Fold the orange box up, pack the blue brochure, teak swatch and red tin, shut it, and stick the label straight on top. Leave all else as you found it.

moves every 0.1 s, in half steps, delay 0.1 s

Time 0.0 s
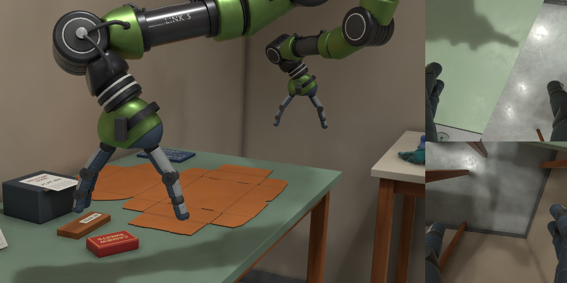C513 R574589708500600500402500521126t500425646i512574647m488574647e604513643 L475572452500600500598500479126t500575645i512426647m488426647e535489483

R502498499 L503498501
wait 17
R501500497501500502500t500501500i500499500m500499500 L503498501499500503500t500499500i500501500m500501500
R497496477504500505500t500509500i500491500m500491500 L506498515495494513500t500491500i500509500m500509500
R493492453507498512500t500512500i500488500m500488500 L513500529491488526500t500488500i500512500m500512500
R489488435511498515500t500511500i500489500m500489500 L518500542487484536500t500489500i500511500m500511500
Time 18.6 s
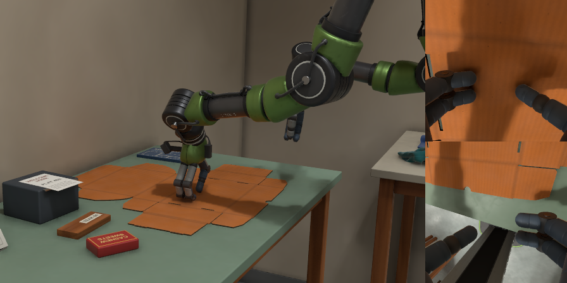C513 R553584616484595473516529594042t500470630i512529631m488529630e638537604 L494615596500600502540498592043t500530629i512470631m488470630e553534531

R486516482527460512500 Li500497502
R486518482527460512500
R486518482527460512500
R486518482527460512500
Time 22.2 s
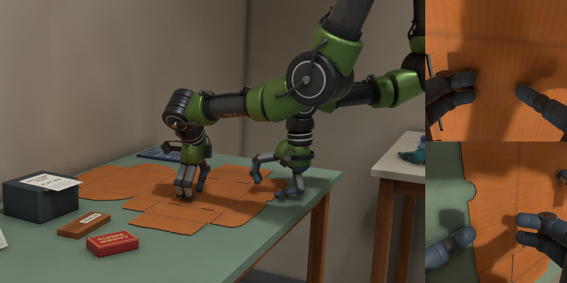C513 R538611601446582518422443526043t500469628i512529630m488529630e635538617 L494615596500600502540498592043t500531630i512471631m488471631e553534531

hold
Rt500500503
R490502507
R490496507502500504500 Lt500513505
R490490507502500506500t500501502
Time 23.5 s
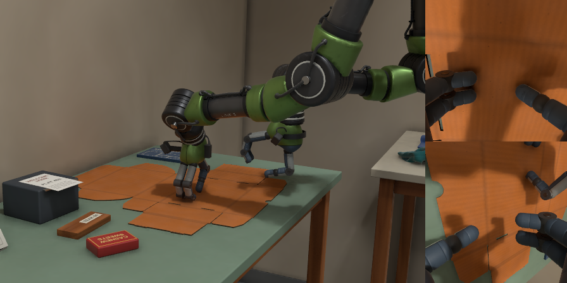C513 R531598604445582518422442525041t500472630i512529630m488529630e633539616 L494615597500600502539498592043t500531630i512471631m488471631e553534531

R416484543497502493500
R428508550497508493500 Li500499500m500497502
R445528554497512493500
R460540550498512494500
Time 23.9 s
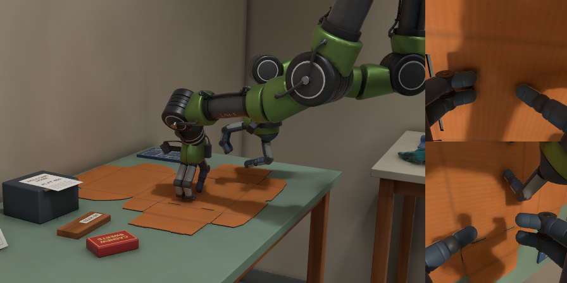C513 R518596611449584518421446528042t500470630i512529630m488529630e620539614 L494615597500600502539498592043t500531630i512471631m488471631e553534531

R469544539498510496500 Lt500512505
R478532525
R489514509
R510482483501494502500
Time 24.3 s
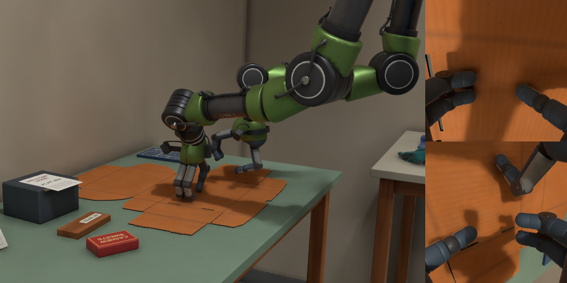C513 R514601616452585520421448533042t500470630i512529630m488529630e613539614 L494615597501600502539498592043t500531630i512471630m488470630e553534531

R531454461502488504500 Li500500501
R555442450502486506500
R571442457500494504500 Lm500497503
R576448478488514497500
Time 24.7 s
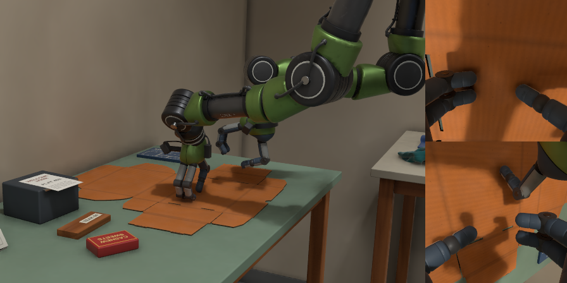C513 R519595611449584518421446528042t500470630i512529630m488529630e617539614 L494615597500600503539498592043t500531630i512471630m488471630e553534531

R571452502474538490500
R558468519457562481500 Lt500511505
R550486526449576476500
R543500529441584473500
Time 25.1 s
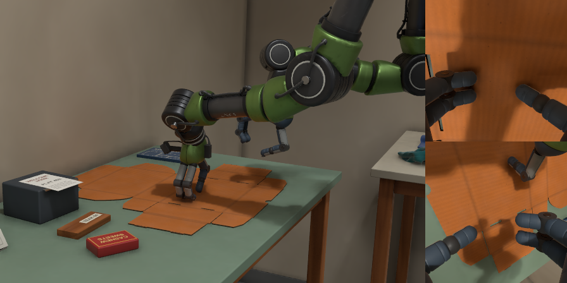C513 R531588610457589515427456552042t500470630i512529630m488529630e626539614 L494615597500600502539498592043t500531630i512471631m488471630e553534531

R541508530440588471500
R542510532438590472500
R544510531438590472500
R544510531438590472500
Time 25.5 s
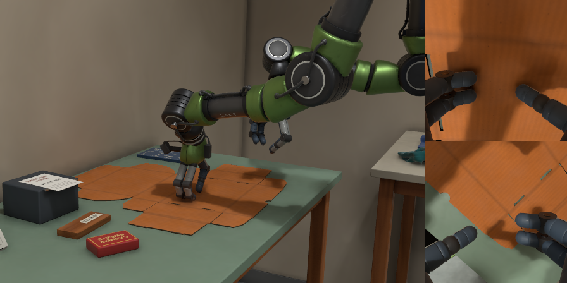C513 R539589614476597500459490591042t500470630i512529630m488529630e628539613 L494615597500600502539498592043t500531630i512471631m488471630e553534531

R541510530439590474500
R544512531441590473500 Lm500498503
R541512530443586474500
R534510523454568478500
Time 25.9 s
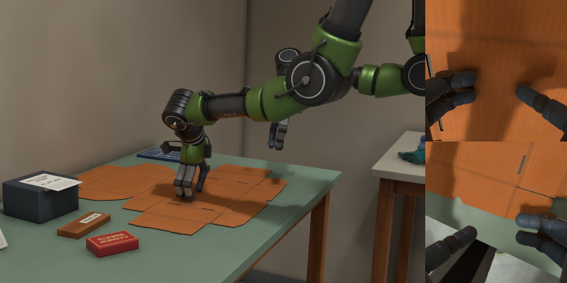C513 R546590619484596476509526596042t500470630i512529630m488529630e631539609 L494615597500600502539498592043t500531630i512471631m488471631e553534531

R522508517468546486500
R510504509483524492500
Lt500510505
R499502503
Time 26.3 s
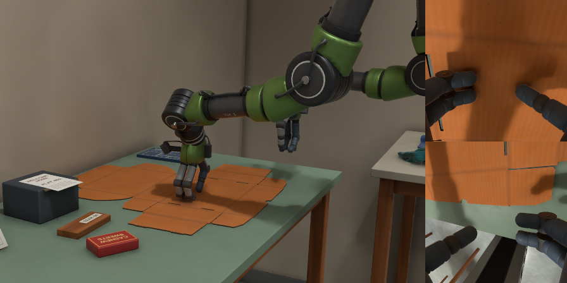C513 R550591621484591463535540584042t500470630i512529630m488529630e633538605 L494615597500600502539498592043t500531630i512471631m488471631e553534531

hold
Li500501501
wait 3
R495502504
R495504504
hold
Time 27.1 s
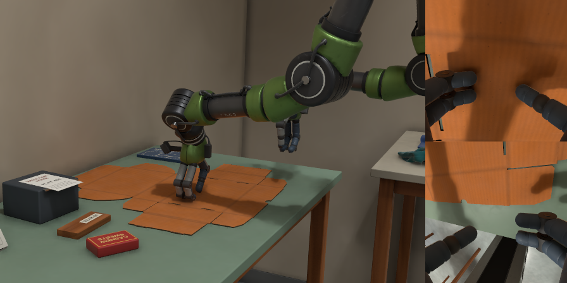C513 R550591621484592463536540584042t500470630i512529630m488529630e633538605 L494615597500600502539498592043t500531630i512471631m488471631e553534531

hold
Lm500498502
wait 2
R512470493503496501500 Li500501500
R523442483506490504500 Lt500509504
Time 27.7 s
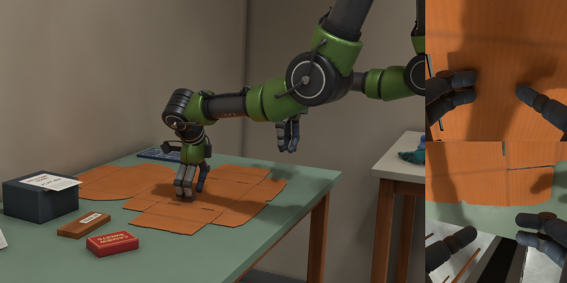C513 R550591621484592463536540584042t500470630i512529630m488529630e633538605 L494615597500600502539498592043t500531630i512471631m488471631e553534531

R523444477514480507500
R511466476521470508500
R499492477524464511500 L505530496t500509505
R489506481526460510500
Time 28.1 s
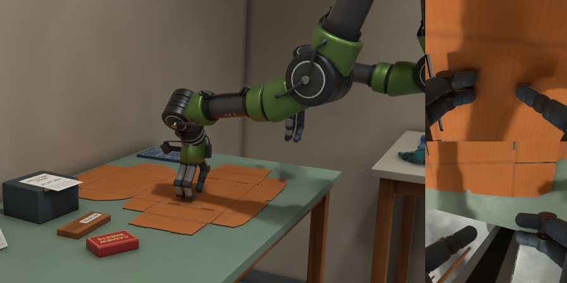C513 R553583618484594469524534591042t500470630i512529630m488529630e637537603 L494615597500600502539498592042t500530629i512471630m488470630e553534531

R486514482527460512500
R486516482527460512500 Li500500501
R485518480527460512500
R487518480527458512500 Lm500499503
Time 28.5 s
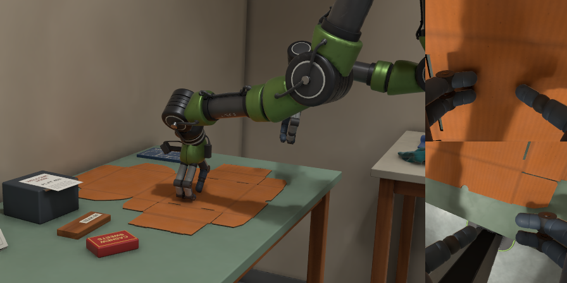C513 R552585614483597480501520598042t500470630i512529630m488529630e638538606 L494615597500600502539498592042t500530629i512471630m488470630e553534531

R485518480529458512500
R488516481529460512500
R486516482527460512500
R488518481527460512500
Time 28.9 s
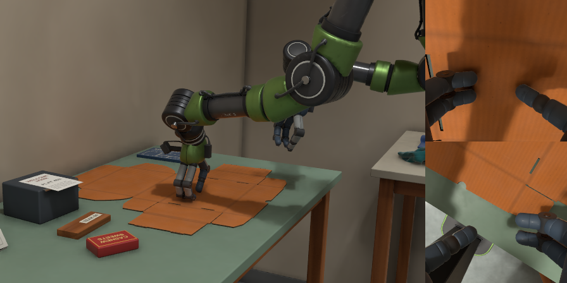C513 R550588611480598492478504597042t500470630i512529630m488529630e639538608 L494615597500600502539498592042t500531629i512471631m488471630e553534531

R488518481527460512500
R488518481527460512500
R488518481527460512500
R488518481527460512500
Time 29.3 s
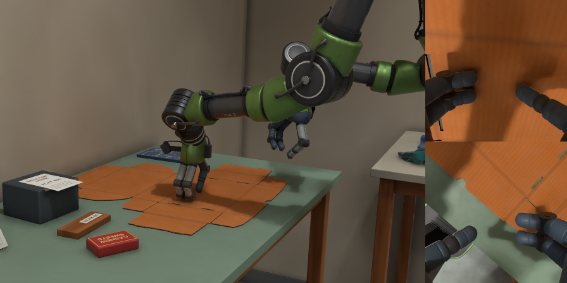C513 R548591608474596502457487589042t500470630i512529630m488529630e640538611 L494615597500600502539498592042t500531629i512471631m488471631e553534531

R488518481527460512500 Li500499500
R488518481527460512500
R488518481527460512500
R488520483529458512500 Lt500508505
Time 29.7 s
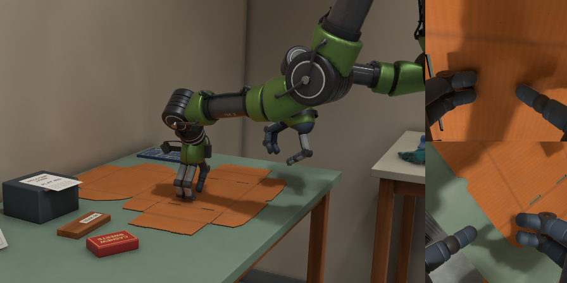C513 R546593605466593510440470574042t500470630i512529630m488529630e640537614 L494615597500600502540498592042t500531629i512471630m488470630e553534531

R488520483529458512500
R488518481529460512500 Li500499501
R488518481527460512500
R488522483527460512500
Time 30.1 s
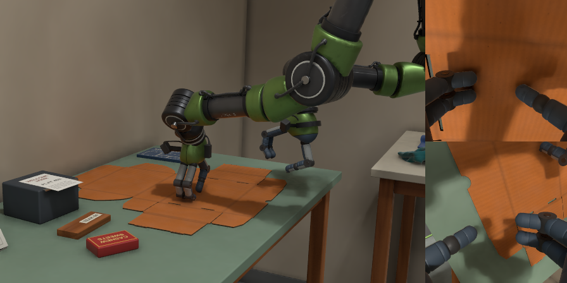C513 R544596602456589516428455553042t500470630i512529630m488529630e641537617 L494615597500600502540498592043t500530629i512471630m488470631e553534531

R487538486524462511500
R486552488522468510500
R486560493517478508500
R488558498509486505500
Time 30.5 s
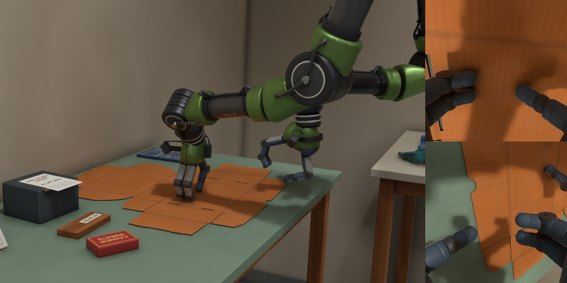C513 R542602600447583518423444530042t500470630i512529630m488529630e640537619 L494615597500600502540498592043t500530629i512471631m488470631e553534531

R492548501
R494540502 Lm500500502
R496532502
R496526502
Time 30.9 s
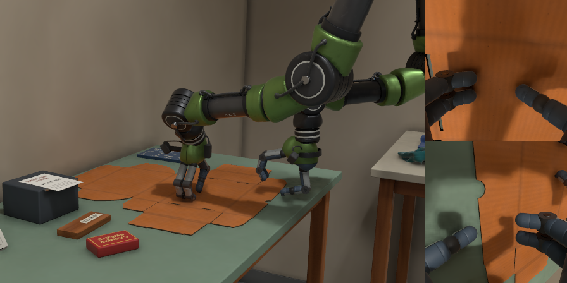C513 R541610600445582518422442525042t500470630i512529630m488529630e639538619 L494615597500600502540498592043t500530629i512471631m488470631e553534531

R491518504
R483510507
R479508511t500498501
R475506513
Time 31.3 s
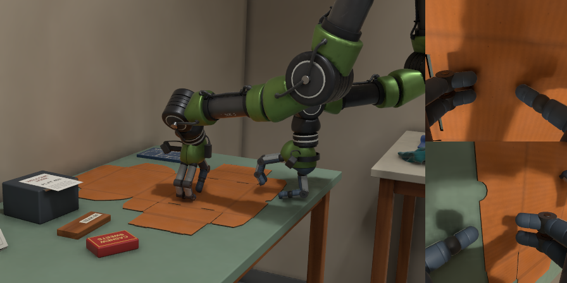C513 R540612600445582518422443526040t500472628i512529630m488529630e638538619 L494615597500600502540498592043t500530629i512471631m488470631e553534531

R473506514t500497502
R472506512t500496502
Rt500496503
Rt500497503
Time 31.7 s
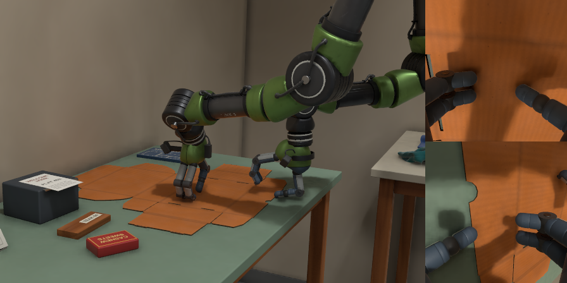C513 R538612601446582517422443526042t500470628i512529630m488529630e635538617 L494615597500600502540498592042t500530630i512471631m488471631e553534531

hold
Rt500498503
R486510508t500499504
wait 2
Lt500507505m500500502
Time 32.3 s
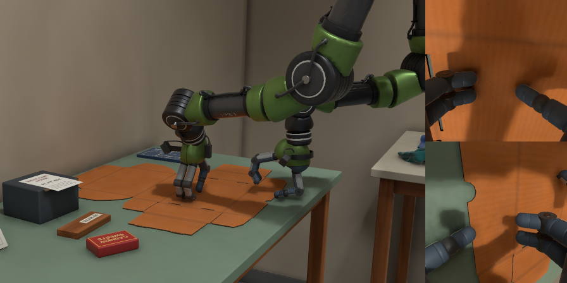C513 R538611601447583517421444526043t500469629i512529630m488529630e634538617 L494615597500600502539498592042t500530630i512471631m488471631e553534531

R486508508t500500504
R486502508502500506500
R485496506
R485490506
R485480506503500507500
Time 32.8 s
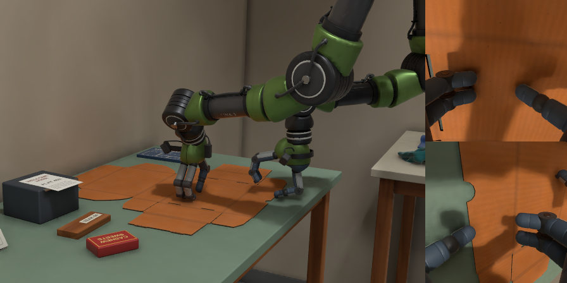C513 R537611601447583517421444526045t500467631i512529630m488529630e635538617 L494615597500600502539498592042t500530630i512471631m488470631e553534531

R486468508t500504500 Li500499500
R478452509t500507498
R465438515501500502500t500509497
R446432521499500498500t500511496
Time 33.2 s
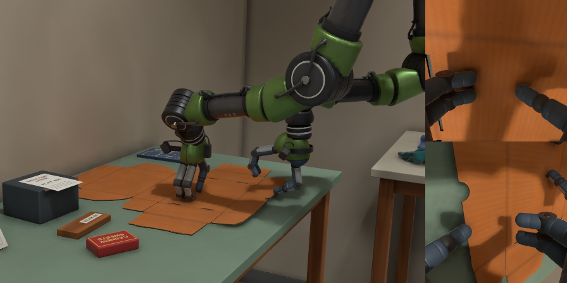C513 R536606602445581518423442525050t500463634i512529630m488529630e636538617 L494615597500600502539498592042t500530630i512471631m488470631e553534531

R432438529498500494500t500507497
R423454533497500493500t500500498 Lt500508504m500501501
R417474540499502492500
R422496547499504494500
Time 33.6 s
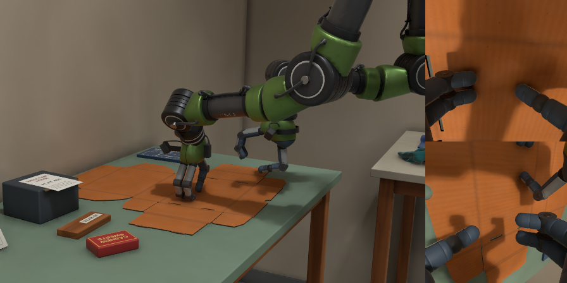C513 R527596606446583517422444526040t500472630i512529630m488529630e628539615 L494615597500600502539498592042t500530630i512470631m488471631e553534531

R437518551499510494500 Lt500507504
R452534551498512494500t500499500 Li500500501m500500502
R464542544498512494500
R474538531498508496500
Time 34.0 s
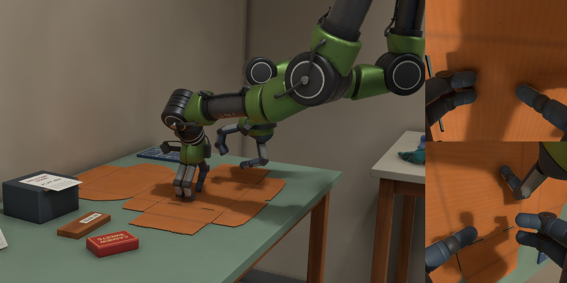C513 R516597613450585519421447529042t500470629i512529630m488529630e616539614 L494615597500600503539498592043t500531629i512471630m488471630e553534531

R484526518
R500498496500498500500
R520466470502492504500
R543444453502488506500
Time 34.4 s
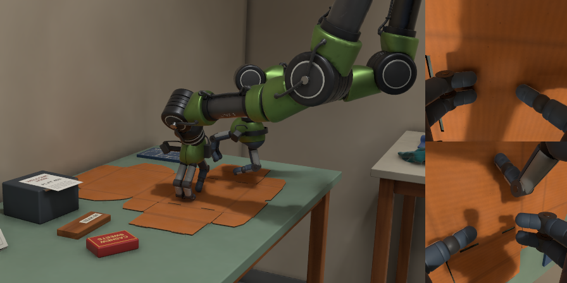C513 R513602617452586520421448532042t500470629i512529630m488529630e612539614 L494615597500600502539498592042t500531629i512471630m488471630e553534531

R566442450502488506500 Lm500499502
R575444466494502501500 Lt500506505
R574448490480526493500
R566458511463550485500
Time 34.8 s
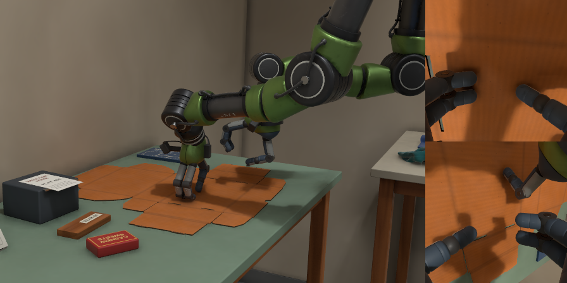C513 R522593609449584518421446528042t500470629i512529630m488529630e622539614 L494615597500600502539498592042t500531629i512471630m488471630e553534531

R553476523452570479500
R547494528444582476500
R542504528441588473500
R543510529440588471500 Lt500506504
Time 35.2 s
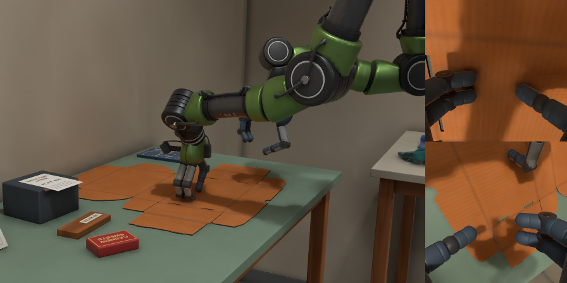C513 R532588612462592512432464564042t500470629i512529630m488529630e627539614 L494615597500600502539498592042t500530630i512471631m488471631e553534531

R543510529440588471500 Lm500499502
R544510531438590472500
R542510532438590472500
R544512531438590472500
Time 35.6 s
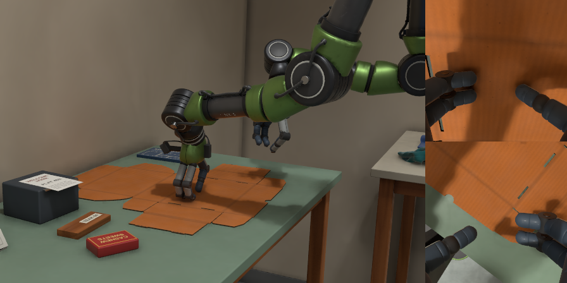C513 R540589616479598494470499595042t500470629i512529630m488529630e628539612 L494615597500600502539498592042t500530630i512471631m488471631e553534531

R543512529440590471500
R539510525449578476500
R528508519462558483500 Li500501501
R515506511476534491500
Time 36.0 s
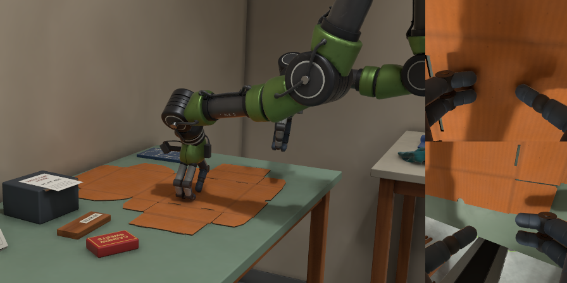C513 R547591620485594470521533592042t500470629i512529630m488529630e632539608 L494615597500600502539498592042t500530630i512471631m488471631e553534531

hold
R502502504497506497500
hold
hold
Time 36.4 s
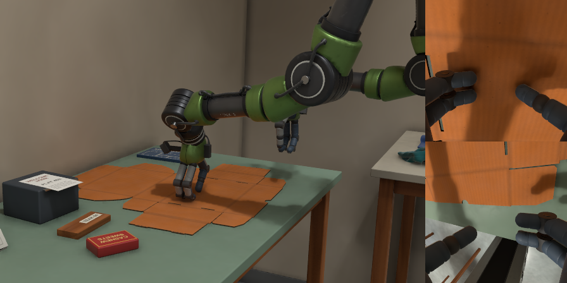C513 R549591621484591462535541584042t500470629i512529630m488529630e633538606 L494615597500600502539498592042t500530630i512471631m488471631e553534531

hold
R511470491503496501500
R523442483506490504500 L507532495
R521444478514480507500
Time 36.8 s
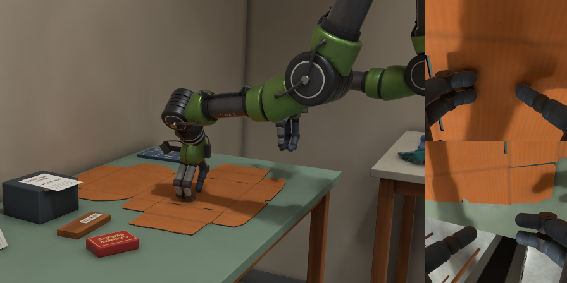C513 R551589621484592463535540585042t500470629i512529630m488529630e633538605 L494615597500600502539498592042t500530630i512471631m488471631e553534531

R511466476521470508500 L507534495i500501500
R499492477526462510500
R489506481527460512500 Lt500505504
R486514482527460512500 Lm500499502
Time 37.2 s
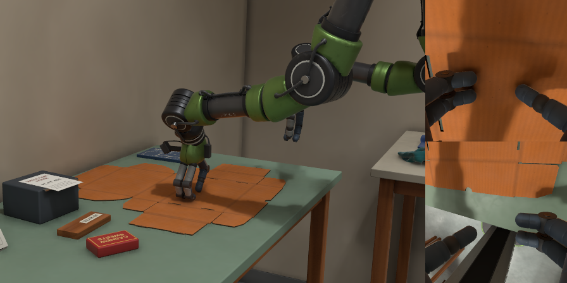C513 R553584617485595472519531593042t500470629i512529630m488529630e637537604 L494615597500600502539498592042t500530629i512471630m488471630e552534531

R486516482527460512500 Lt500506504
R486516482527458512500
R486516482527458512500
R486518482527458512500
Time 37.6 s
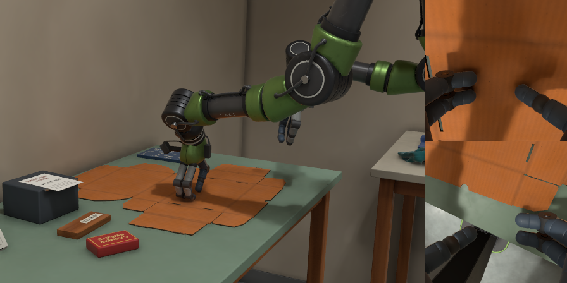C513 R551586614483597483495516599042t500470629i512529630m488529630e638538606 L494615597500600502539498592042t500530629i512471630m488470630e553534531

R486518482527460512500 Lt500506505i500500501
R488518481527460512500
R488518481527460512500 Lm500500503
R488518481527460512500
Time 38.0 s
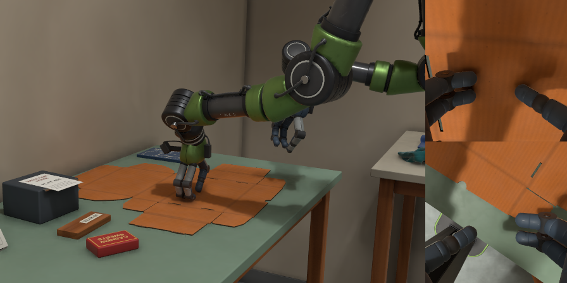C513 R549589611478597494472500596042t500470629i512529630m488529630e639538609 L494615597500600502539498592042t500530629i512471630m488470630e552534531

R488518481527460512500 Lt500507505
R488518481527460512500
R488518481527460512500
R488518481529460512500 Li500500501
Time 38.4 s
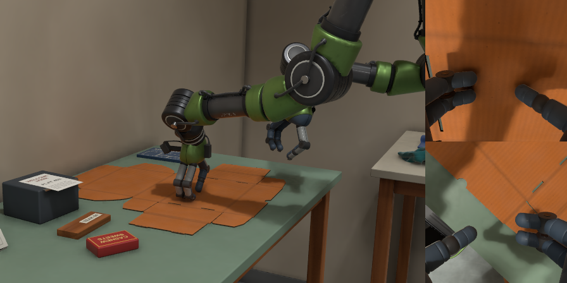C513 R547591608472596503452483586042t500470629i512529630m488529630e640538612 L494615597500600502539498592042t500530629i512471630m488470630e553534531

R486518482529460512500
R486518482527460512500
R487518484527460512500
R488518483527458512500
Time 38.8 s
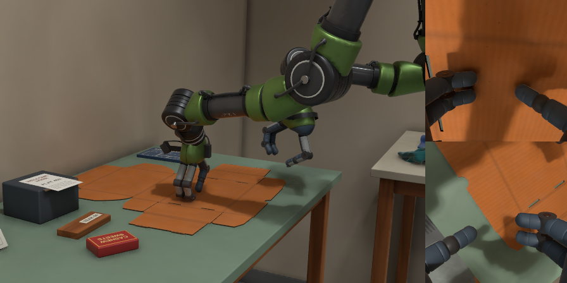C513 R545594605464592511436466569042t500470629i512529630m488529630e640538614 L494615597500600502539498592042t500530629i512471630m488470630e552534531

R488518483528458514500 Lm500501503
R488520483528460514500 Lt500508505
R488524483527460512500
R487536484526462510500
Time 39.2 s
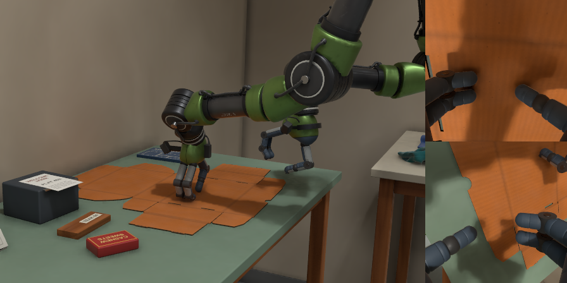C513 R544597602453587516426452546042t500470629i512529630m488529630e641537617 L494615597500600502539498592042t500530629i512471631m488470630e552534531

R486548487524466509500 Li500499501
R486558493517476508500
R488558498509486505500
R492550501
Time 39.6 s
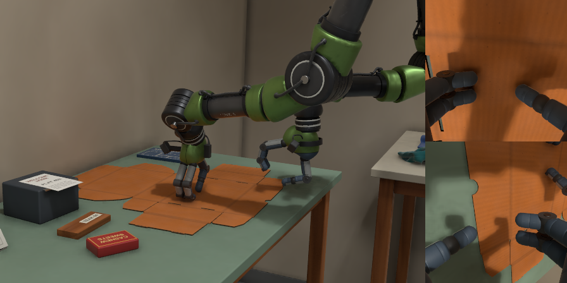C513 R542604600446582518422443527042t500470629i512529630m488529630e640537619 L494615597500600502539498592042t500530629i512471631m488471630e552534531

R494542502
R496534502
R494528502 Li500498501
R489520505
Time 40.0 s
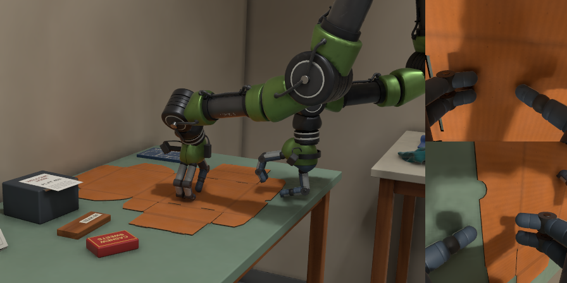C513 R541611600445582517422442525042t500470629i512529630m488529630e639538619 L494615597500600502539498592042t500530629i512471631m488471630e552534531

R483512507
R479508511
R475506513t500497502
R471506514t500496503
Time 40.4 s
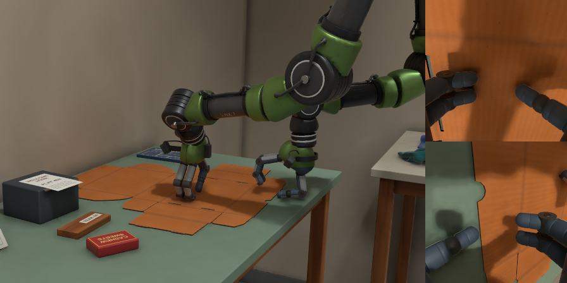C513 R539612601445582517422443525040t500472628i512529630m488529630e637538618 L494615597500600502539498592042t500530629i512471631m488471630e552534531

R472506512
R478506509t500496503
Rt500497503 Li500497501
Rt500498504 Lt500507505
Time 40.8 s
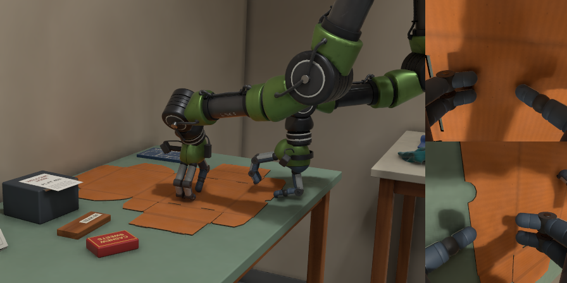C513 R537612602446583517421444525043t500469628i512529630m488529630e635538617 L494615597500600502539498592042t500530630i512471631m488471631e552534531

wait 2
Rt500499504 Lm500500502
Li500499501
R484506509
R484500509502500506500t500500504
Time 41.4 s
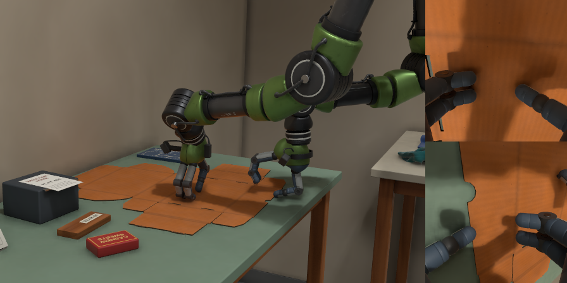C513 R537611602447583517421444525044t500469629i512529630m488529630e634538617 L494615597500600502539498592042t500530630i512470631m488471631e552534532

R484494509
R485486506503500507500
R485476506t500503501
R483462507t500506500
